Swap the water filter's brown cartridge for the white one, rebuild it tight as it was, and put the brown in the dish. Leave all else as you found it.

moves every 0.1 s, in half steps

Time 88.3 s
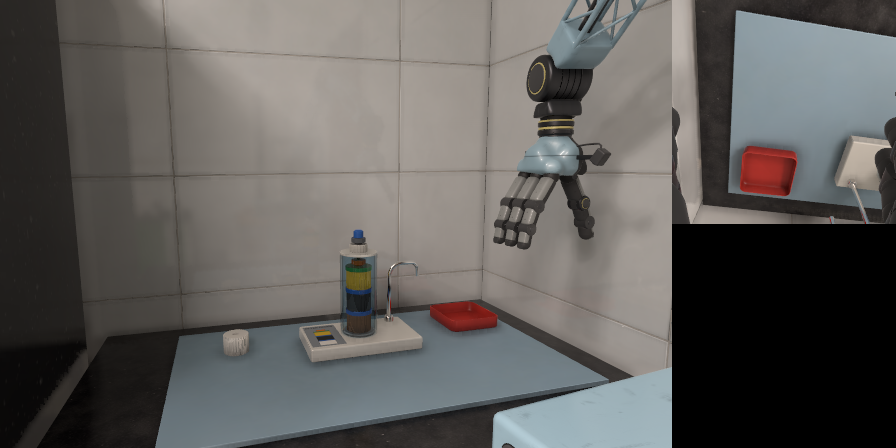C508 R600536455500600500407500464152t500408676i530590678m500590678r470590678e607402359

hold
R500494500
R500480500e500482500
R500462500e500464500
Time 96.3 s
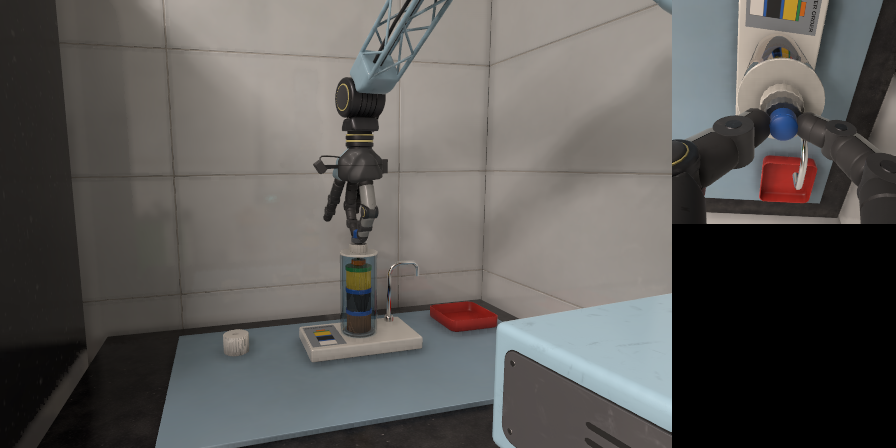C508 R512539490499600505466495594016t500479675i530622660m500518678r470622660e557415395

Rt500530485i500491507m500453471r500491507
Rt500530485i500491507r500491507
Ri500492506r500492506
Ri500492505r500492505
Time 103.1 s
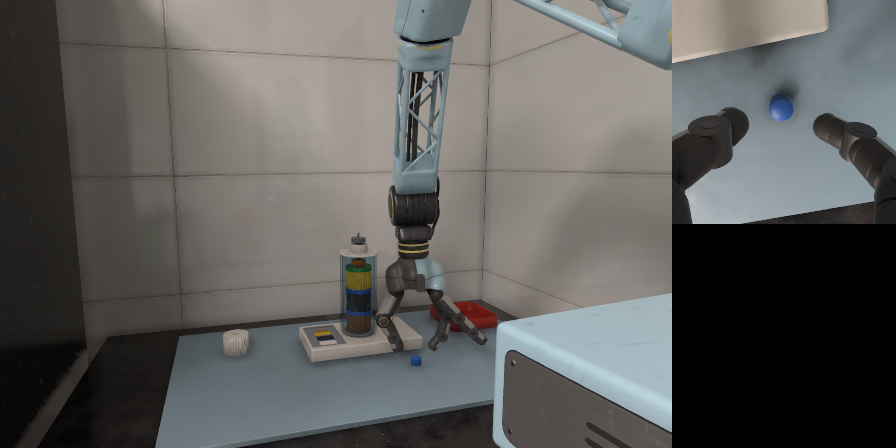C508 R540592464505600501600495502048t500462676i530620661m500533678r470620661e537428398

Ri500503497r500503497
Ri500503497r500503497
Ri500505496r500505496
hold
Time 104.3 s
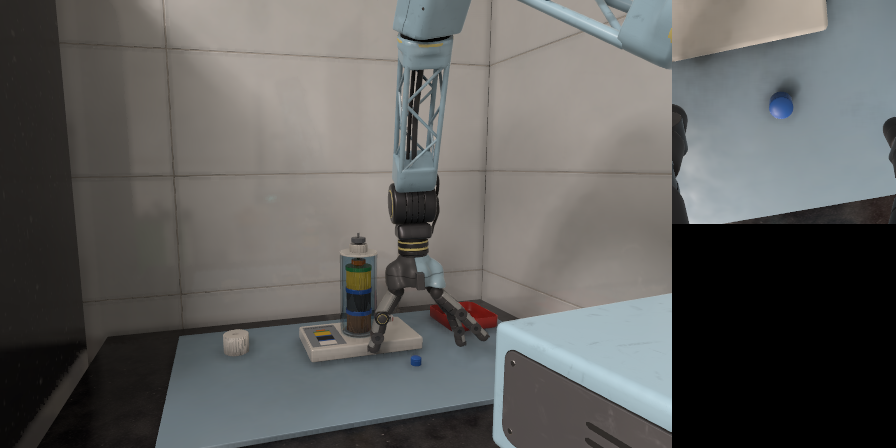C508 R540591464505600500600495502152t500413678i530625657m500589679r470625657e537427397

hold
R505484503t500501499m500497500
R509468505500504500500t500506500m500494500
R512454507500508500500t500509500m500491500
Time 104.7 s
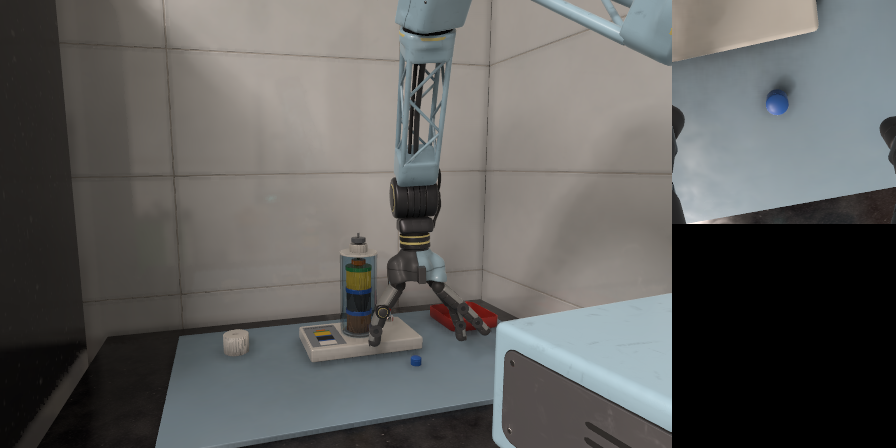C508 R540589465505600500600495502152t500411676i530625657m500587679r470625657e538426396

R512452507500514500500t500510499m500490499
R514452510500520500500t500510499m500490499
R512454509500524500500t500508499m500490499
R512454509500526500500t500507500m500490500
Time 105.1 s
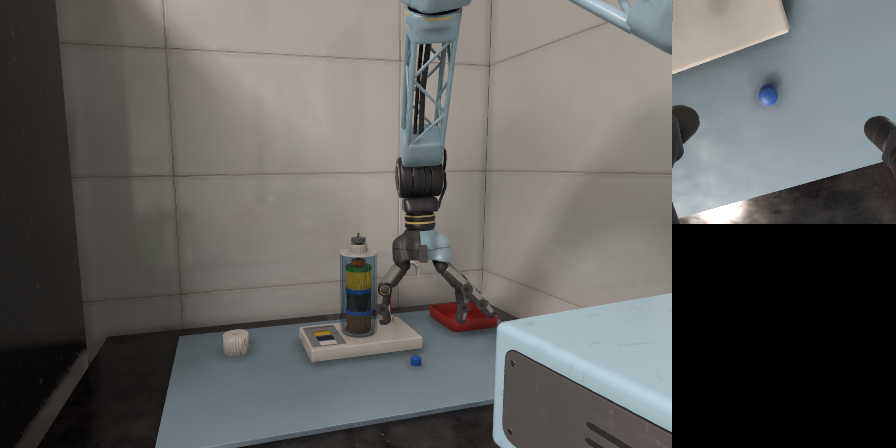C508 R543578466505600500599495487125t500424676i530625657m500572678r470625657e539421392

R508458510499526502500t500506500m500489500
R508456510499526502500t500507500m500489500
R507456512500526500500t500507500m500488500
R505456514500526500500t500508500m500489500
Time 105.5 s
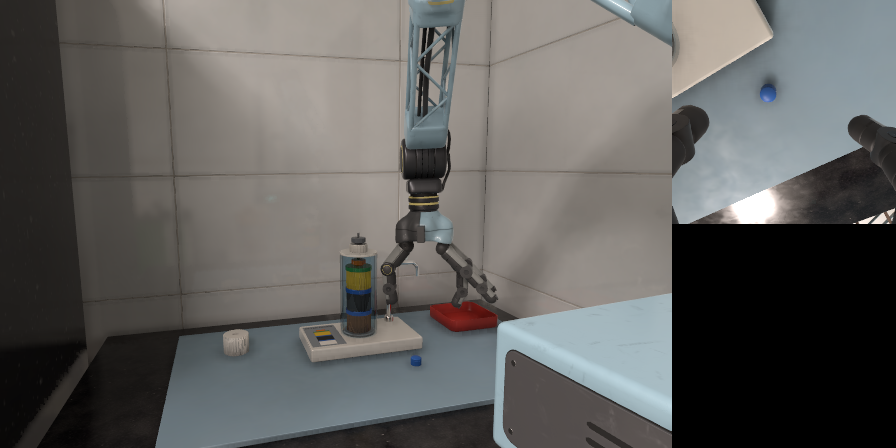C508 R545569469504600499595496468105t500431676i530625657m500559678r470625657e539417388

R501458513500526500500t500508500m500488500
R500458515499526502500t500509500m500488499
R496458515499526502500t500509500m500488493
R493460519500526500500t500509500m500488488
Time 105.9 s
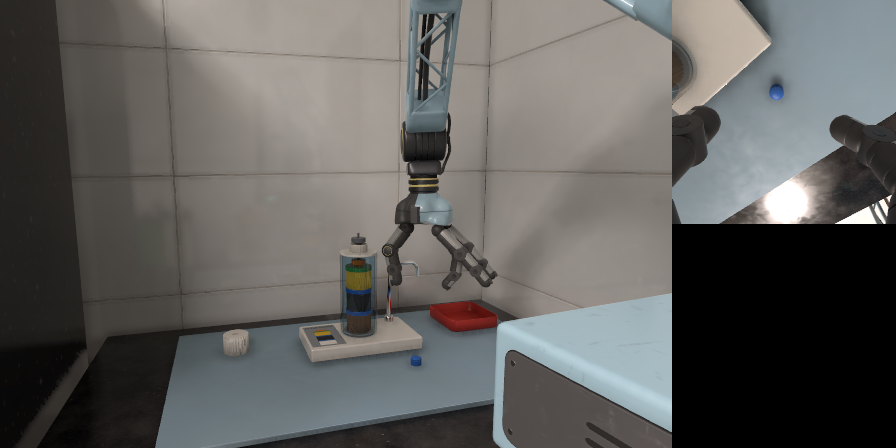C508 R544561471502600499588497453083t500439676i530625657m500546676r470625657e538415386

R490462520500526500500t500509500m500494493
R487462519500526500500t500509500m500496493
R486462521500526500500t500509497m500498495
R482464522502526501500t500510492
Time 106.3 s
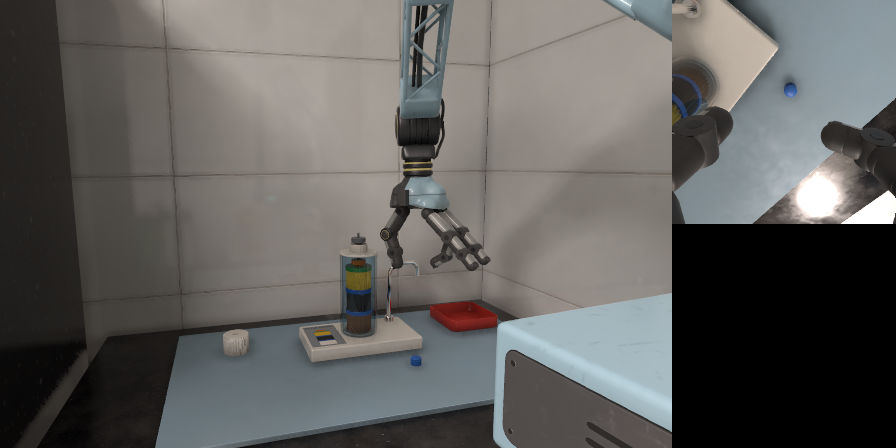C508 R542554475502600498578497438065t500449676i530625657m500537665r470625657e536415384

R477466523502524501500t500511487
R477468523499524502500t500506493
R475468524499524502500t500505493
R472470526500524500500t500502496
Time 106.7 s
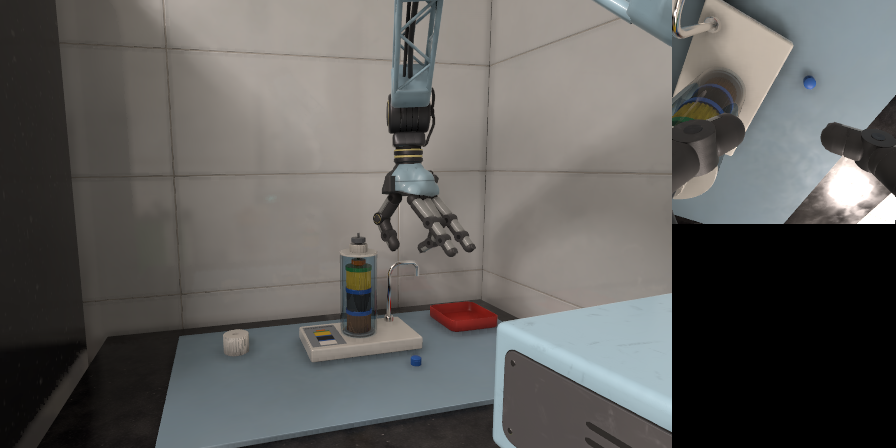C508 R537546481501600498565498424053t500461664i530625657m500537663r470625657e533416383

R469470523502524501500t500500502i500498501m500496499r500498501
R467472522502524501500t500497502i500500499m500500499r500500499
R467474522502524501500t500500499i500501499m500499500r500501499
R463478521500522500500t500501496i500502499m500502500r500502499
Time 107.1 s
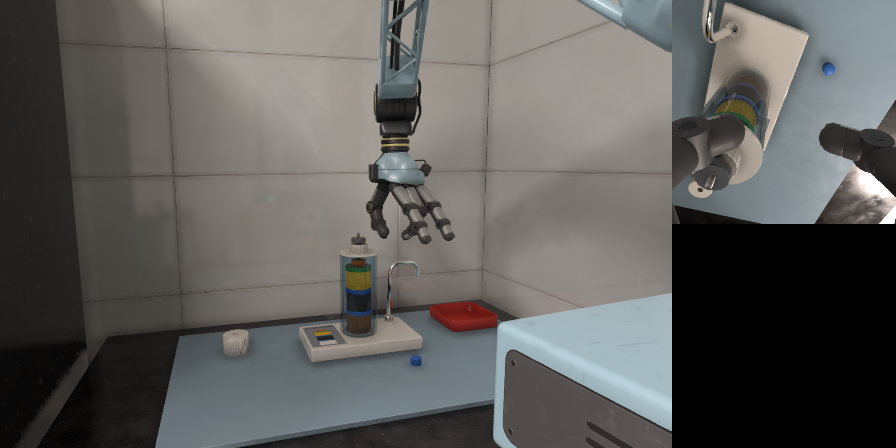C508 R530541485501600499551499414052t500460663i530625656m500535663r470625656e529418382

R461480521502522501500
R459482520502522501500
R454484517501518502500
R447488513499514502500
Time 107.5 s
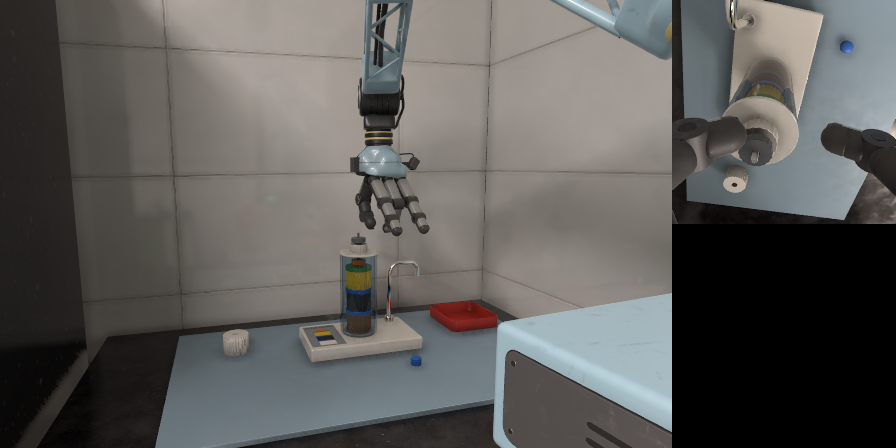C508 R521537489500600500539500408052t500461661i530625657m500537663r470625657e525421383

R447492511500510500500
R453496506500506500500
R460500502
R475500500
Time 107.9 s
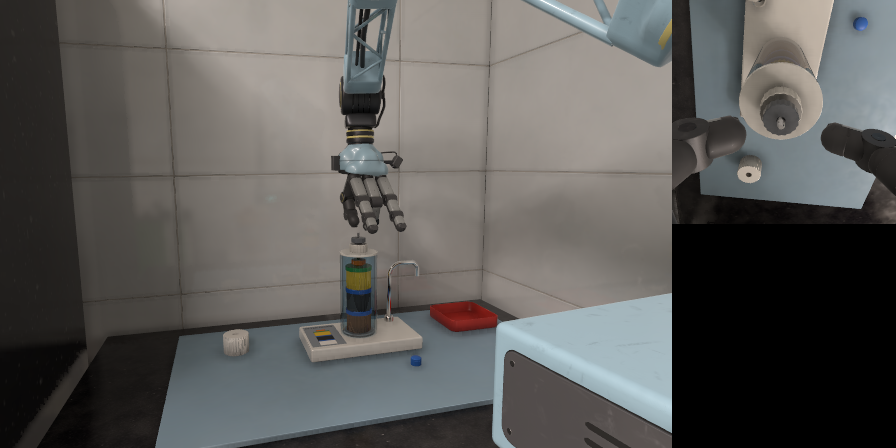C508 R512537490500600499535499406052t500461661i530625657m500537663r470625657e521425383

hold
hold
hold
R500500500500502500500
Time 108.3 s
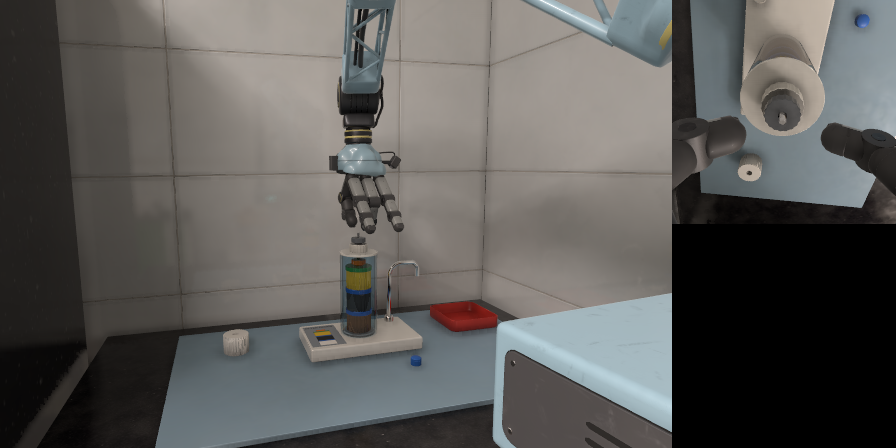C508 R512537490500600500535499406052t500461661i530625657m500537663r470625657e521425383

R500502500t500502498m500498497
R499516502t500505497m500494497
R501532502t500508498m500491498
R502544501t500510499m500490500
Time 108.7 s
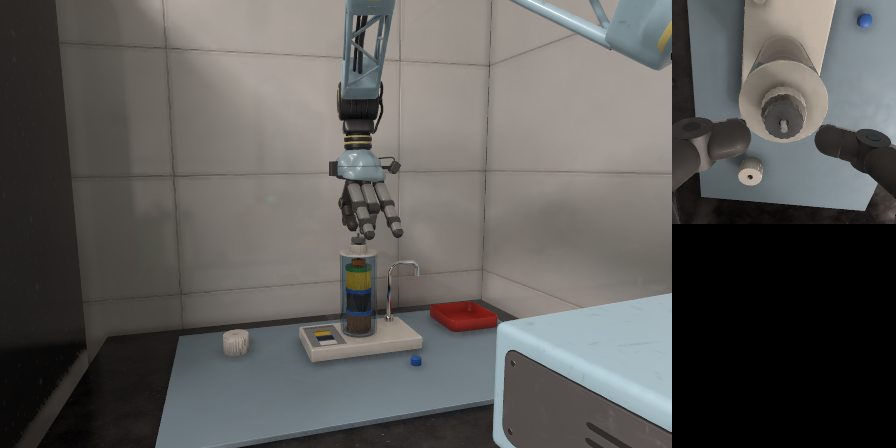C508 R512541490500600499534499406041t500466658i530625657m500530660r470625657e520426384

R500542500t500509500m500489500
R501528498m500489500
Rt500505500m500495500
Rt500498499m500499499
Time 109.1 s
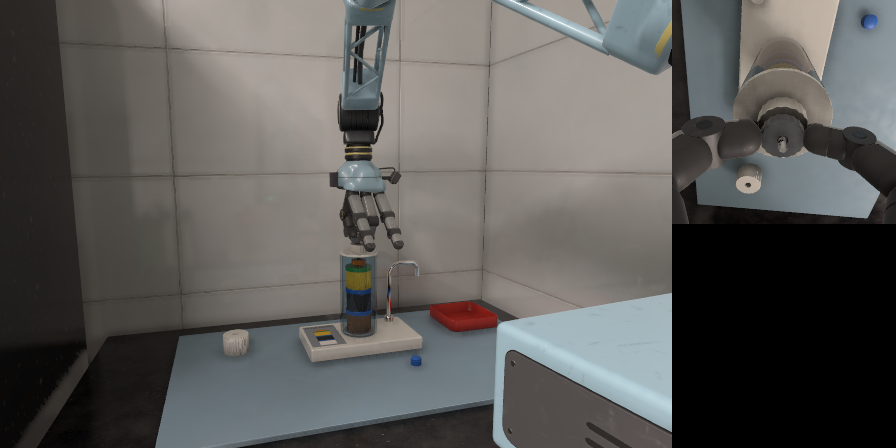C508 R512545490500600500534499406028t500473659i530625657m500523661r470625657e520428385

Rt500506496i500498502m500488493r500498502
Rt500513493i500494505m500476486r500494505
R499500502502498501500t500519490i500491508m500469480r500491508
R498498501502496501500i500492507m500470482r500492507
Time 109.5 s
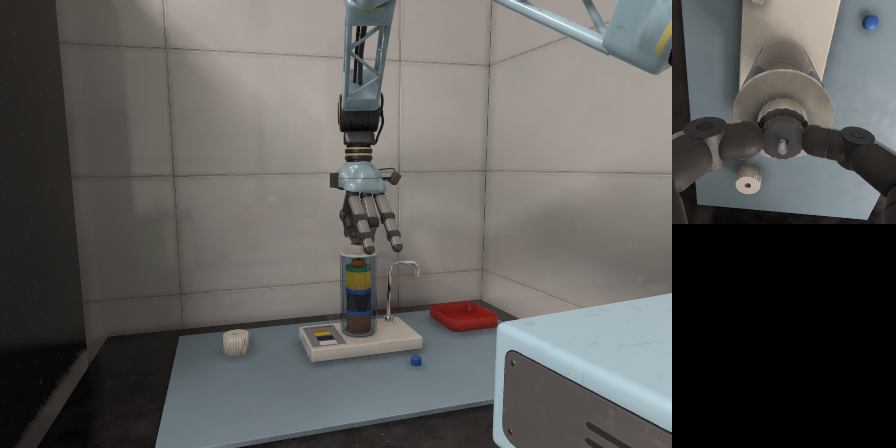C508 R512546490500600500535500406024t500474656i530619662m500522659r470618662e520428385

R498498501500490500500t500518491i500492506m500469482r500492506
R498498501498480499500i500492506r500492506
R499498502500472500500i500494504r500494504
R500498500500470500500i500498501r500498501
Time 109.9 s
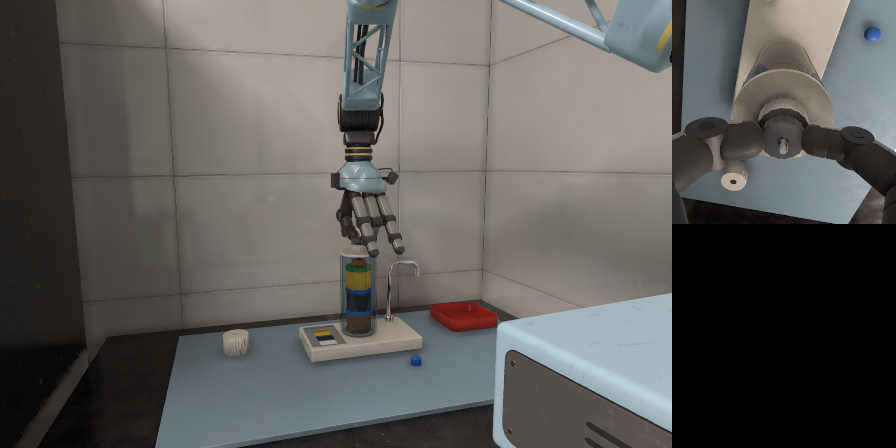C508 R512545490500600500548500412023t500475656i530607671m500521659r470607671e521428385

R498498499500468500500
R498500501500468500500
R498498499500466500500
R498498499500468500500
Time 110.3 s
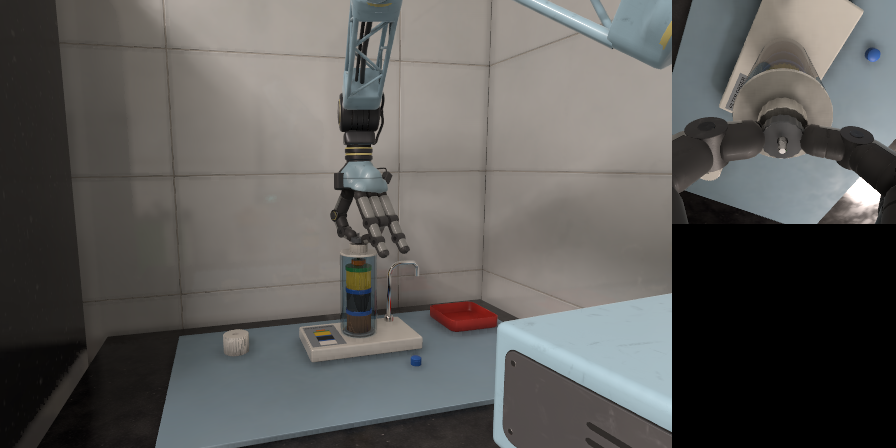C508 R512545490500600500566500425023t500475657i530603673m500521659r470603673e523426386

R498500499498468499500
R498500499498468499500
R498500499500468500500
R498498499500478500500
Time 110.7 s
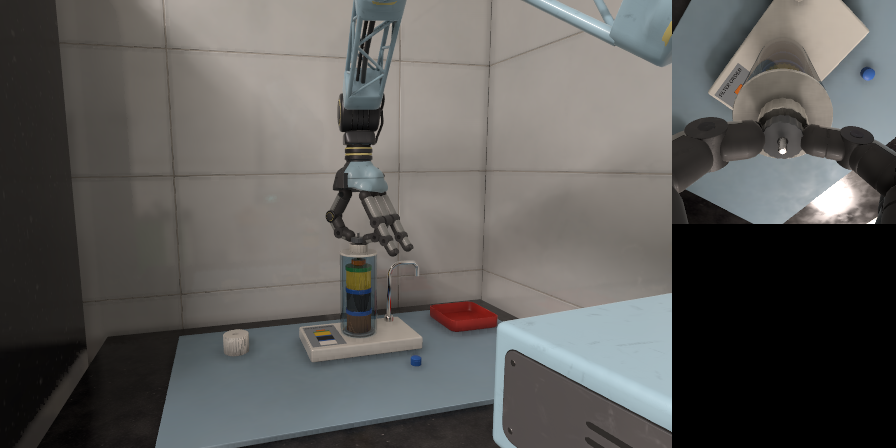C508 R512545490500600500581500441023t500475657i530603673m500521659r470603673e525425387

hold
hold
R498500499500488500500t500516492i500504497m500471483r500504497
R498500499500470500500t500513494i500504498m500476487r500504498
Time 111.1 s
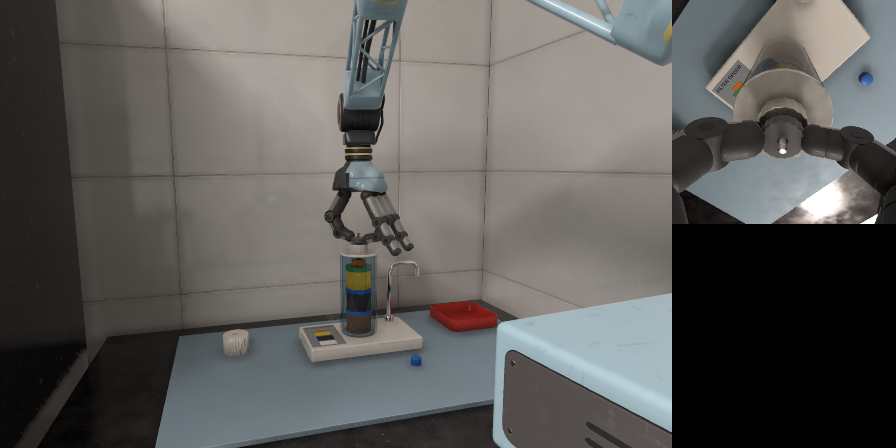C508 R512545490500600500585500447023t500475657i530603674m500521659r470603674e526425387

R498498499500440500500t500510496i500503498m500481491r500503498
R498500499500414500500t500506498m500486494
R498500499500400500500t500505498i500502498m500489495r500502498
R499500498500398500500t500504499i500499500m500490496r500499500
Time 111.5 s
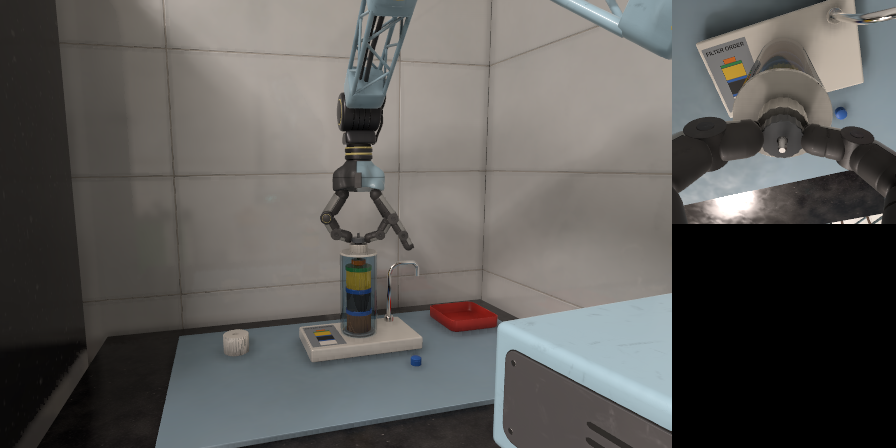C508 R512545490500600500600500502025t500474657i530605672m500522660r470605672e532423389

R499500498500398500500t500504499i500497501m500491496r500497501
R499500498500398500500i500495503r500495503
R500502500500398500500i500494503r500494503
R500502500500398500500
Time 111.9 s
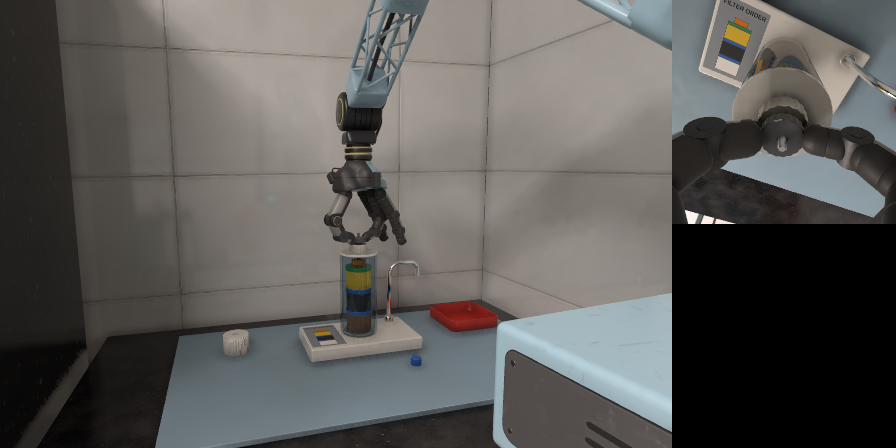C508 R512545490500600500575500566025t500474657i530600674m500522660r470600674e539421392

R501500498500398500500t500505498m500489495
R501500498500398500500i500497501r500497501
R499500498500398500500i500497501m500488495r500497501
R501500498500398500500i500497501r500497501
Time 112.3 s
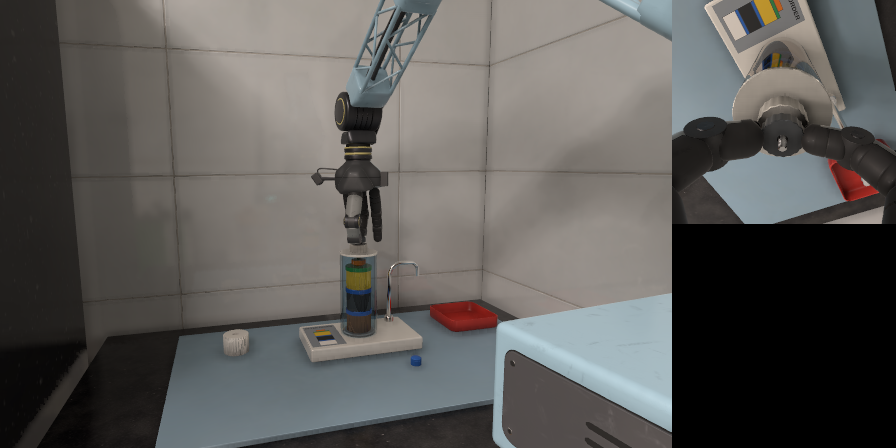C508 R511545490500600501522500598025t500474657i530596676m500522660r470596676e547420395

R501500498500398500500
R501500498500398500500
R502500499500398500500
R502502499500398500500
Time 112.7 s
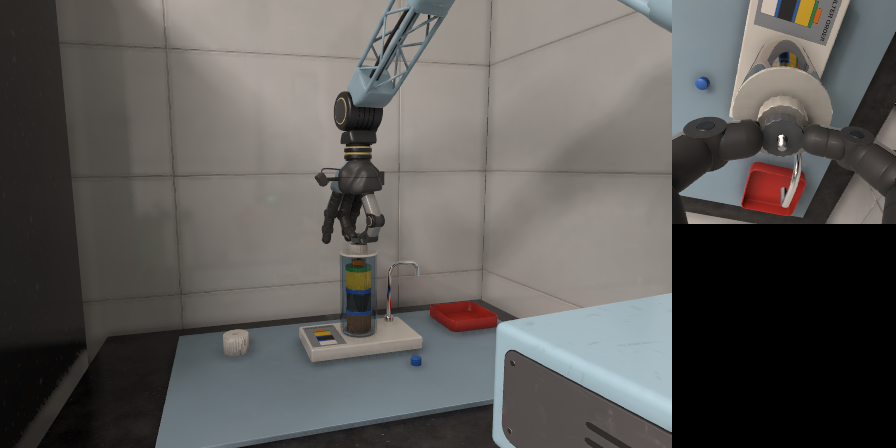C508 R511545490500600500445499584024t500474657i530595676m500522660r470595676e554419398

R502502499500398500500
R502500499500400500500
R502500499500400500500
R502500501500400500500
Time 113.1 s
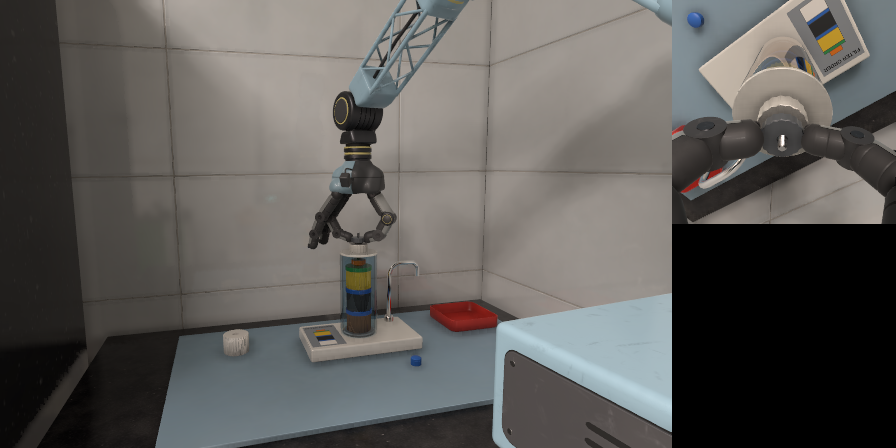C508 R511545490500600500404500528024t500474657i530595676m500521660r470595676e561420401

R502500501500398500500
R502500501500398500500
R504502501500398500500
R504502501500400500500m500490495
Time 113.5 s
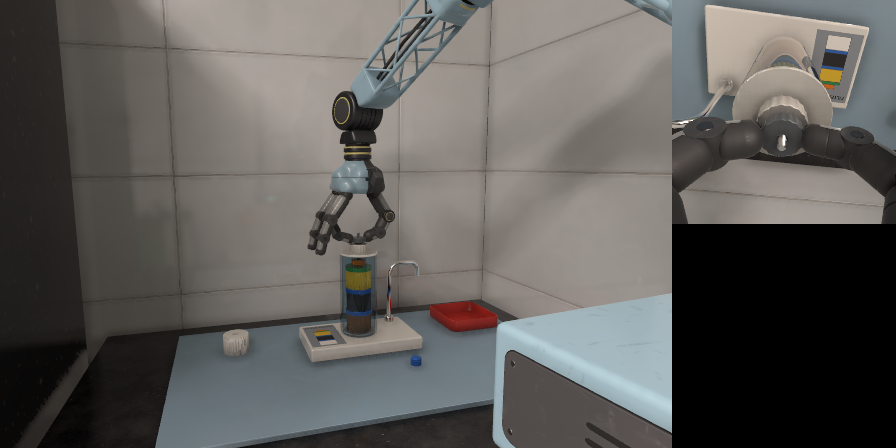C508 R511545490500600500406500467024t500474657i530595676m500521660r470595676e568422405

R504500501500400500500
R501500502500398500500
R501502502500398500500
R501502502500400500500
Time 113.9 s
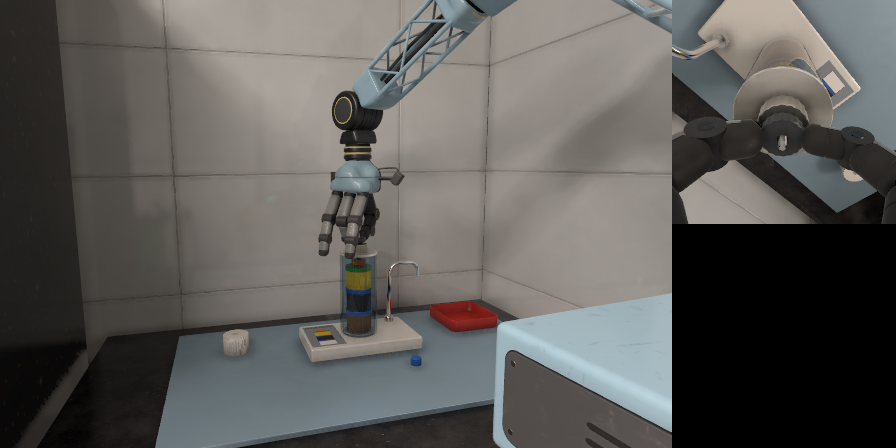C508 R511545490500600500450500413024t500474657i530595676m500522660r470595676e575425408

R501500502498400499500m500489495
R501500502498402499500
R501502502499402502500
R501500502499402502500m500488495e538524520
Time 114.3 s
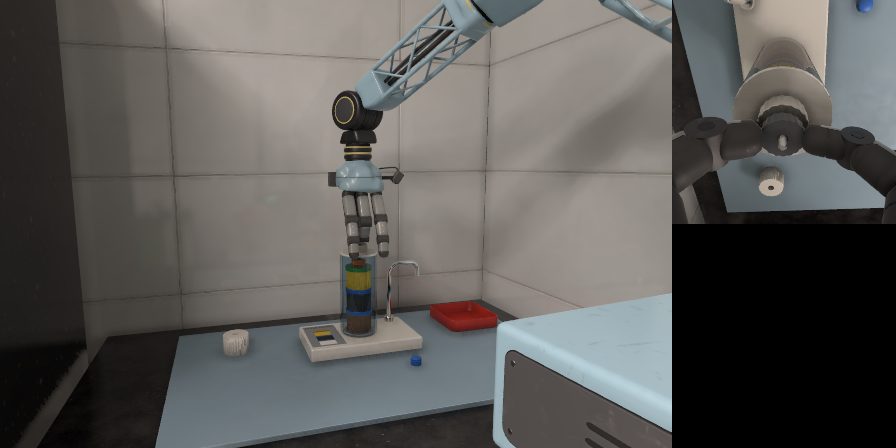C508 R512545490500600500525500403024t500474657i530595676m500522660r470595676e582428412

R501500502500406500500
R499502502500434500500
R499500502500470500500
hold
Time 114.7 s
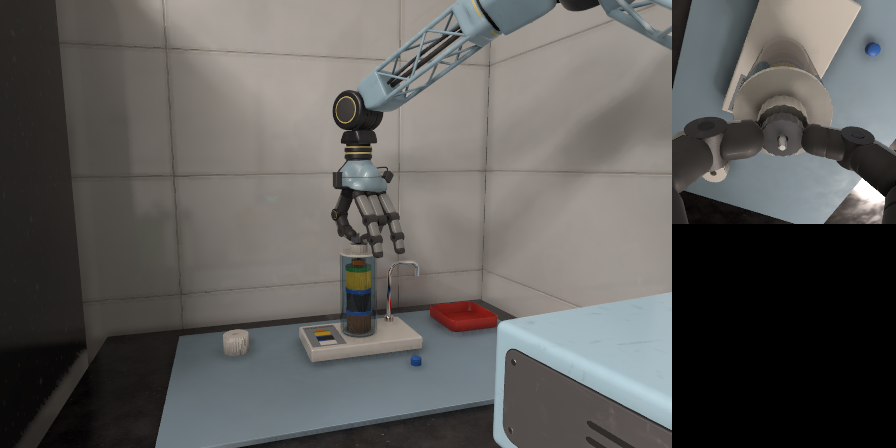C508 R512545490500600500560500420024t500474657i530595676m500522660r470595676e587432414

hold
R500500500500500500500
hold
hold
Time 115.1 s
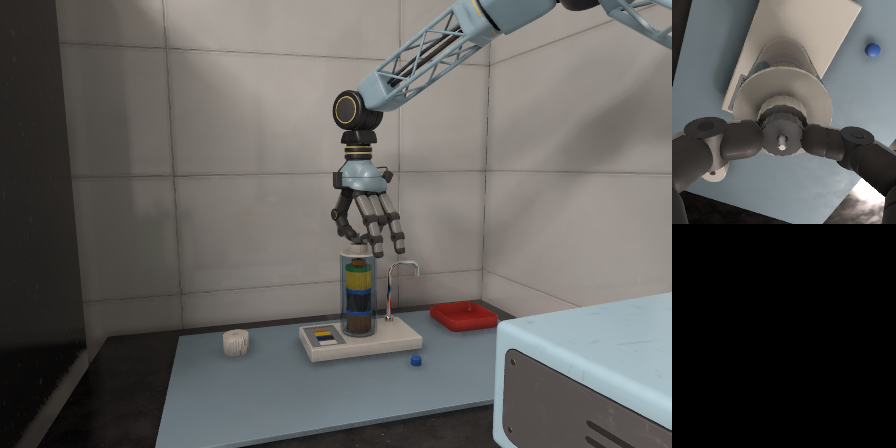C508 R512545490500600500560500420024t500474657i530595676m500522660r470595676e587431414

hold
R500500500500500500500
hold
hold
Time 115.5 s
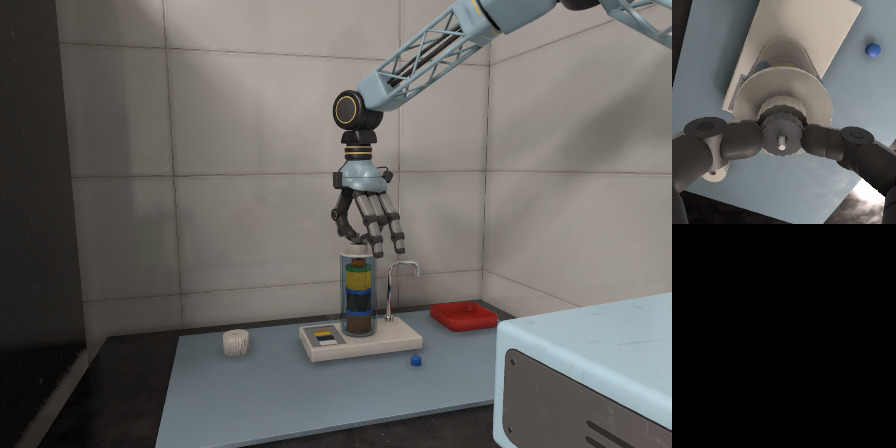C508 R512545490500600501560500420024t500474657i530595676m500521660r470595676e587431414

hold
hold
R499500502500504500500t500502499m500494497
R499502502498506499500t500501500m500499500
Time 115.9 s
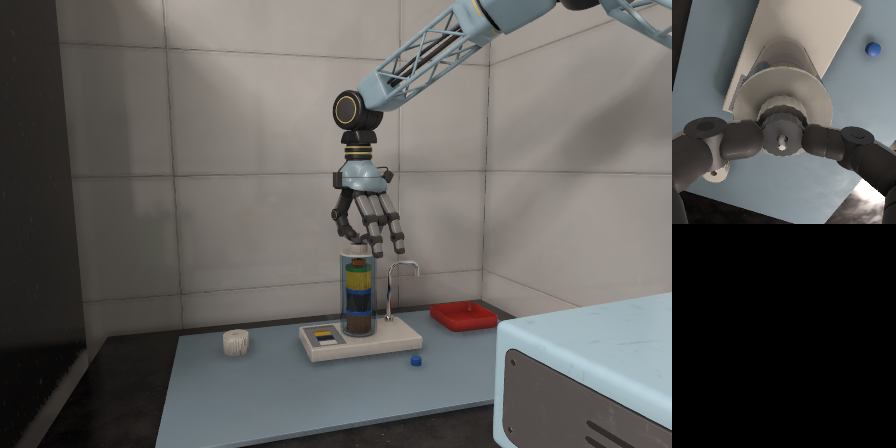C508 R512545490500600501559500419025t500474657i530595676m500522660r470595676e587431414

R499502502498508499500t500499500m500501500
R499502502500510500500
R499500502500520500500t500498500
R500500500500534500500t500498500m500500499
